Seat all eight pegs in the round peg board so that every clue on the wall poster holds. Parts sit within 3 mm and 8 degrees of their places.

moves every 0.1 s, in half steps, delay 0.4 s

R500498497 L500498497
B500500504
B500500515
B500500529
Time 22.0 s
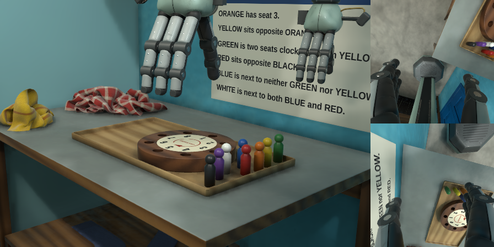C514 R576536515501600499449500414126t500425645i523574647m500574647r477574647e546437453 L502525422500600500552500586126t500576645i523426647m500426647r477426647e491428352

R500496494 B500500542
B500500553
B500500562
B500500568
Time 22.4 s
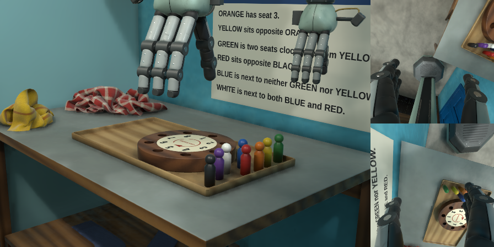C514 R571537514501600499451499413126t500425645i523574647m500574647r477574647e545437452 L500525420500600500549500587126t500576645i523426647m500426647r477426647e491428350

B500500572
B500500571
B500500568
B500500561
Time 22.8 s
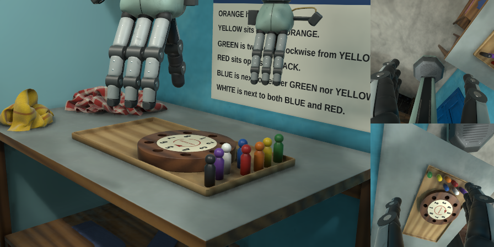C514 R544536506501600499467500406126t500425645i523574647m500574647r477574647e530437441 L490525401500600500533500594126t500576645i523426647m500426647r477426647e493428332

L504498498 B500500552
R503498500 B500500541
B500500528
B500500514
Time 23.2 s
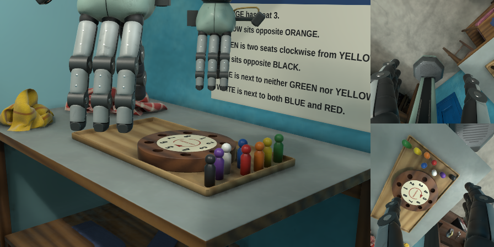C514 R513536490501600500488500401126t500425645i523574647m500574647r477574647e513437424 L483525376500600500512500599126t500576645i523426647m500426647r477426647e500428309

hold
hold
hold
hold
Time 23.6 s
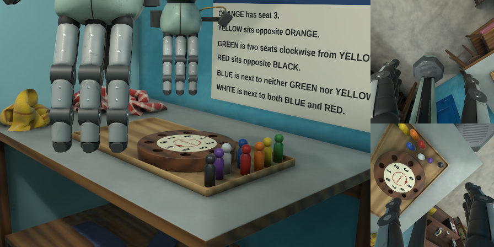C514 R499536479501600500499500400126t500425645i523574647m500574647r477574647e504437411 L481525362500600500501500600126t500576645i523426647m500426647r477426647e507428296

hold
R504504496501498501500t500502500i500498500m500498500r500498500
R506510497501494501500t500506500i500494500m500494500r500494500
R507516495501492501500t500509500i500491500m500491500r500491500
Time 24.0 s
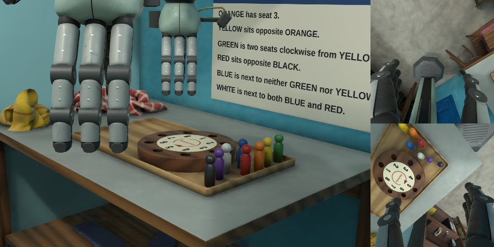C514 R499536480501600500499500400126t500425645i523574647m500574647r477574647e504437411 L481525363500600500501500600126t500576645i523426647m500426647r477426647e507428296

R508520494501492501500t500510500i500490500m500490500r500490500
R510522493500494500500t500510500i500490500m500490500r500490500
R510522493500494500500t500508500i500489500m500489500r500489500
R511522494500494500500t500507499i500489499m500489499r500489499
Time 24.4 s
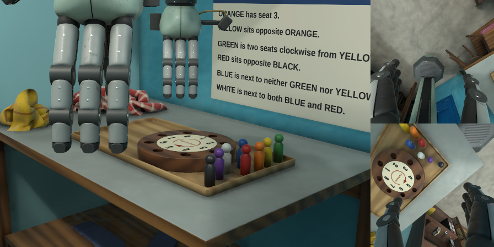C514 R499538479500600500502500400124t500428645i523570647m500570647r477570647e504438411 L481525362500600500501500600126t500576645i523426647m500426647r477426647e507428296

R512520492500492500500t500506499i500489499m500489499r500489499
R514518491500492500500t500506500i500489500m500489500r500489500
R515518489500494500500t500507499i500489500m500489500r500489500
R515520489500494500500t500508499i500489500m500489500r500489500
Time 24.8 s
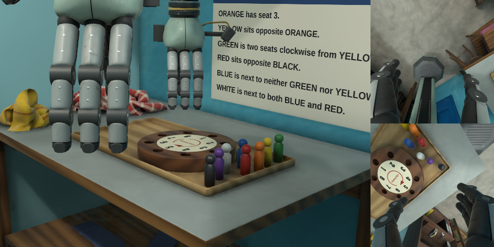C514 R501544478500600500507500400100t500439646i523557647m500557647r477557647e503441410 L481525362500600500501500600126t500576645i523426647m500426647r477426647e507428296

R514518491501492501500t500510500i500488500m500488500r500488500
R515516489501492501500t500510500i500489500m500489500r500489500
R516516488500494500500t500510500i500495500m500495500r500495500
R518516489500494500500t500510500i500495500m500495500r500495500
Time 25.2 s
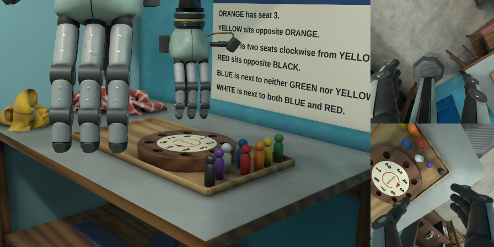C514 R503548477500600500512500401081t500446645i523544647m500544647r477544647e501445410 L481525362500600500501500600126t500576645i523426647m500426647r477426647e507428296

R518516489500494500500t500510500
R518514487500494500500t500507500i500500501m500500501r500500501
R518514487500492500500t500506500i500496500m500496500r500496500
R519514488500492500500t500501500i500499500m500499500r500499500
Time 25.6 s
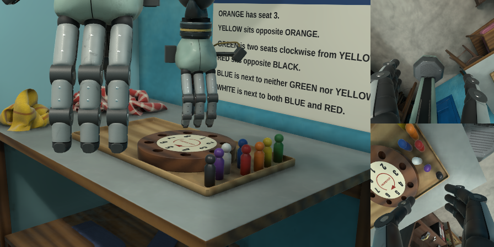C514 R506553475500600500518500402060t500456645i523534646m500534646r477534646e501448409 L481525362500600500501500600126t500576645i523426647m500426647r477426647e507428296

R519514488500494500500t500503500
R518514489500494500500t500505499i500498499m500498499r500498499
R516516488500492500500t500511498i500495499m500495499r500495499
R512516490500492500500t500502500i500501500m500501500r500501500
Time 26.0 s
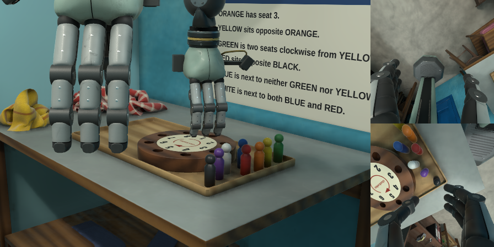C514 R510556472500600500523500403050t500464645i523531647m500531647r477531647e500451407 L481525362500600500501500600126t500576645i523426647m500426647r477426647e507428296

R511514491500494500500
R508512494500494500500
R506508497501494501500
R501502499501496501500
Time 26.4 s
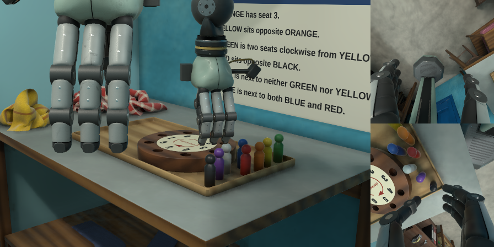C514 R513560470500600500528500404041t500470644i523528646m500528646r477528646e500453407 L481525362500600500501500600126t500576645i523426647m500426647r477426647e507428296

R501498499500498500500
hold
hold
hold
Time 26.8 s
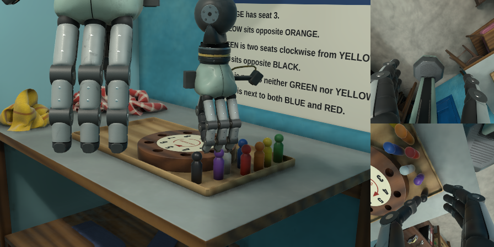C514 R514563470500600500533500405045t500468645i523531647m500531647r477531647e499456406 L481525362500600500501500600126t500576645i523426647m500426647r477426647e507428296

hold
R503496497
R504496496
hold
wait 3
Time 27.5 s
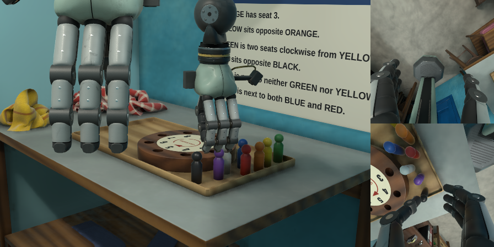C514 R514563470500600500533500406046t500468645i523531647m500531647r477531647e499456406 L481525362500600500501500600126t500576645i523426647m500426647r477426647e507428296

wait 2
R485498511500490500500
R470500521500480500500
R471504522500478500500
R479506516500480500500
R490504507500488500500
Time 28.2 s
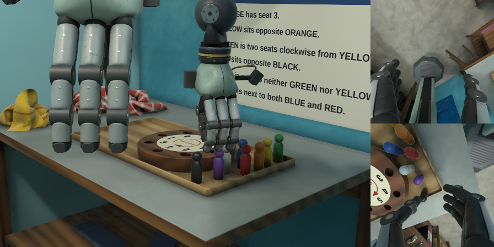C514 R514563470500600500534500406046t500468645i523531647m500531647r477531647e499456406 L481525362500600500501500600126t500576645i523426647m500426647r477426647e507428296

R500500500501496501500
hold
hold
hold
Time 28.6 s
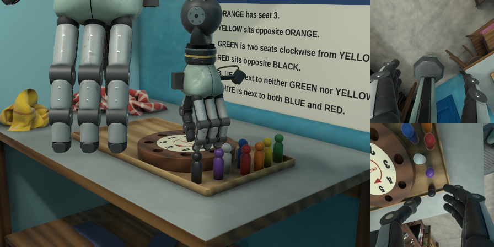C514 R508564474500600500548499412046t500468645i523531647m500531647r477531647e499458410 L481525363500600500501500600126t500576645i523426647m500426647r477426647e507428296

hold
hold
hold
R501512499t500503500i500497500m500497500r500497500
R499530499t500507500i500493500m500493500r500493500
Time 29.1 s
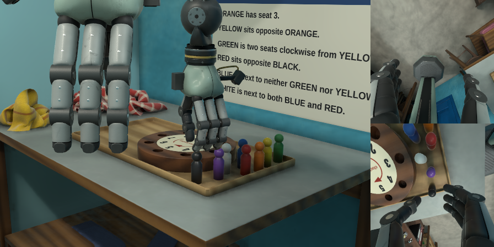C514 R508564474500600500549500413046t500468645i523531647m500531647r477531647e499458410 L481525362500600500501500600126t500576645i523426647m500426647r477426647e507428296

R499544499t500510500i500490500m500490500r500490500
R500550500t500512500i500488500m500488500r500488500
R503540500t500501500i500499500m500499500r500499500
R501524499t500505499i500498500m500498500r500498500e500512511
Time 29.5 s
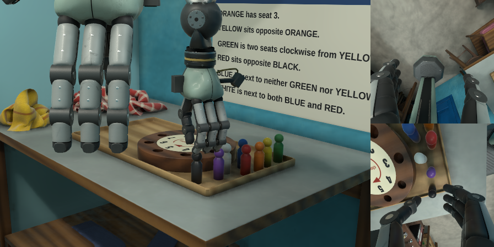C514 R508566474500600500549500413044t500468645i523530647m500530647r477530647e499459410 L481525362500600500501500600126t500576645i523426647m500426647r477426647e507428296

R503510497t500502500i500498500m500498500r500498500e500502506
Rt500505500i500495500m500495500r500495500
Ri500495500m500495500r500495500
Rt500501500i500499500m500499500r500499500
